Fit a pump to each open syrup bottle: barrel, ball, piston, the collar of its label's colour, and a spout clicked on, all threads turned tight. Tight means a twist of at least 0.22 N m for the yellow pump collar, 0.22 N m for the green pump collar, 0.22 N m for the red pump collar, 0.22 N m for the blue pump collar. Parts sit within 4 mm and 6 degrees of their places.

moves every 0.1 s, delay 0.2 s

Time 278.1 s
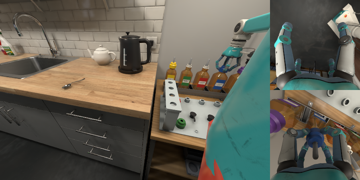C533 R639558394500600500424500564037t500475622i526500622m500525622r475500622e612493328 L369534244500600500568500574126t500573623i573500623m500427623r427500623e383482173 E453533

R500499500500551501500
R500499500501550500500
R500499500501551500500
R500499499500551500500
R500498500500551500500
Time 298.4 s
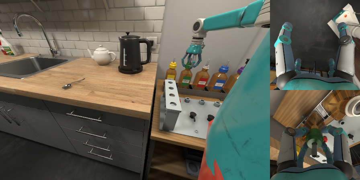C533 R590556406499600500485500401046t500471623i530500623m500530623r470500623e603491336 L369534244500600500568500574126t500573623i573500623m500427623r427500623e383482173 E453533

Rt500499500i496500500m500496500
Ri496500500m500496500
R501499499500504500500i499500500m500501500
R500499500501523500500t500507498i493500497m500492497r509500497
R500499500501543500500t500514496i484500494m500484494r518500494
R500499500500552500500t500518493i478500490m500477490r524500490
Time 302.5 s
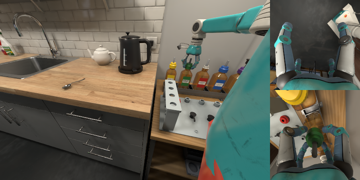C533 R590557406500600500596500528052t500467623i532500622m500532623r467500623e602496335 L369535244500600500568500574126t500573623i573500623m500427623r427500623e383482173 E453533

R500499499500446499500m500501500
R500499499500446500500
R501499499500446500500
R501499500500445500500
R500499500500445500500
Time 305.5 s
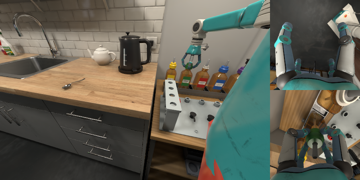C533 R590557406500600500443499418038t500475623i525500623m500526623r474500623e602492336 L369534244500600500568500574126t500573623i573500623m500427623r427500623e383482173 E453533

R501499500500555501500
R500499500500555500500
R500499499500555500500e501499499
R500499499500554500500
R501499500500554500500
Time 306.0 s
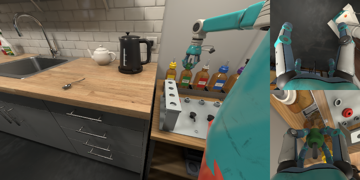C533 R590557407500600501400500504038t500475623i525500623m500526623r474500623e603493336 L369534244500600500568500574126t500573623i573500623m500427623r427500623e383482173 E453533

R500499500500555501500
R500499500500555501500
R501499500500554500500
R501499500500554500500
R500499500500555500500
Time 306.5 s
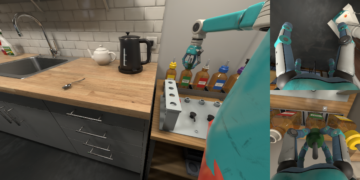C533 R590557406500600500451499587038t500475623i525500623m500526623r474500623e603493336 L369534244500600500568500574126t500573623i573500623m500427623r427500623e383482173 E453533

R501499499500555500500
R501499499500554500500e500499500
R501499500500554500500
R501499500500555500500
R500499499501555500500
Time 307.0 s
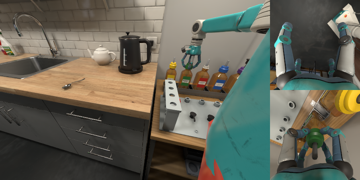C533 R590558406500600500547500588038t500475623i525500623m500526623r474500623e602494336 L369534244500600500568500574126t500573623i573500623m500427623r427500623e383482173 E453533

R501499499501554500500
R501499499500554500500
R501499499500555500500
R500499500500555501500
R500499499500554501500t500509497i487500495m500487495r514500495
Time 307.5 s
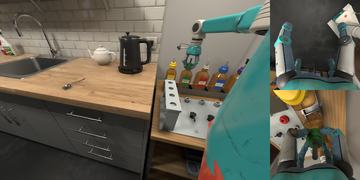C533 R590558406500600500600500507038t500475623i525500623m500526623r474500623e602496335 L369535244500600500568500574126t500573623i573500623m500427623r427500623e383482173 E453533

R500498499500554500500t500503499i495500499m500495499r506500499
R501499499500549500500t500499500i501500500m500501500r499500500e501500499
R500499500500514500500t500498500i502500500m500502500r498500500
R500499499500473500500t500497500i503500500m500503500r497500500
R500499499500451500500t500496500i504500500m500504500r496500500
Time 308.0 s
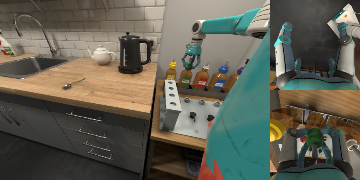C533 R590558406499600500561500421040t500474623i526500623m500527623r473500624e601498335 L369535244500600500568500574126t500573623i573500623m500427623r427500623e383482173 E453533

R501498500500446500500t500495500i506500500m500505500r495500500
R501498500500446500500
R501499500500446500500i503500500
R500499499500446500500t500499500
R500499499500445500500
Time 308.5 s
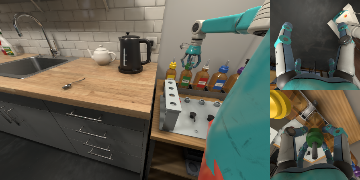C533 R590558407500600500599500486051t500468623i532500623m500532623r468500624e601496336 L369534244500600500568500574126t500573623i573500623m500427623r427500623e383482173 E453533

R501499499500445500500
R501499500500446500500
R501498500500446500500
R500498500500445500500
R500499499500445500500
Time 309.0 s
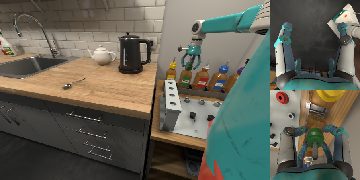C533 R590558406500600500565500576052t500467623i533500623m500533623r467500624e602495336 L369534244500600500568500574126t500573623i573500623m500427623r427500623e383482173 E453533

R500499499500446500500e502495500
R501499499500446500500
R501499500500446500500
R501498500500446500500
R500498499500446500500
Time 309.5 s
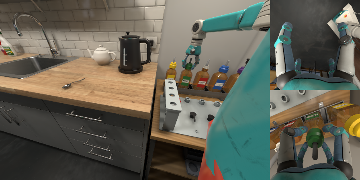C533 R590558406500600500470500595053t500467623i533500623m500533623r467500624e603493336 L369534244500600500568500574126t500573623i573500623m500427623r427500623e383482173 E453533

R500499499500445500500
R501499499500445500500
R501499500500446500500
R501499500500446500500
R500499499500445500500
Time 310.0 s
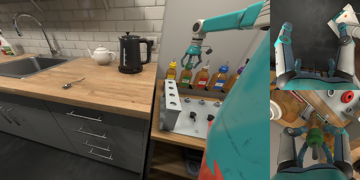C533 R590557406499600500403499525053t500467623i533500623m500533623r467500624e603493336 L369534244500600500568500574126t500573623i573500623m500427623r427500623e383482173 E453533

R500499499500445500500
R500499499500446500500
R500499500500446500500t500504500i496500500m500496500r504500500
R500498500501446500500t500505500i495500500m500495500r506500500e501495500
R501498500501448500500t500505500i495500500m500495500
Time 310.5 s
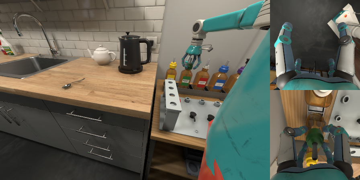C533 R590558406499600500427499431053t500467623i533500623m500533623r467500624e602492336 L369534244500600500568500574126t500573623i573500623m500427623r427500623e383482173 E453533

R501499499500466500500t500505500i495500500m500495500r506500500
R500499499500486500500t500505500i495500500m500495500r506500500
Rt500501500i495500500m500495500r504500500
Rt500503499i496500499m500496499r505500498
R501499499500503500500t500509496i487500495m500487495r514500494
